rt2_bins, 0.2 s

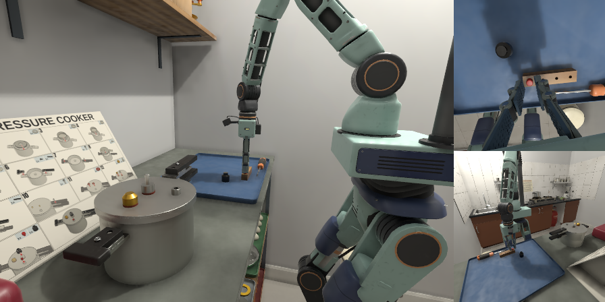R 388 -147 857, 0 0 -100, 16 -99 0, 23. Base. Camera 235 719 1124, 25 -94 -23, -97 -26 2

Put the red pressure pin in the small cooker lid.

0 128 128 125 128 128 128 212 128 128 128
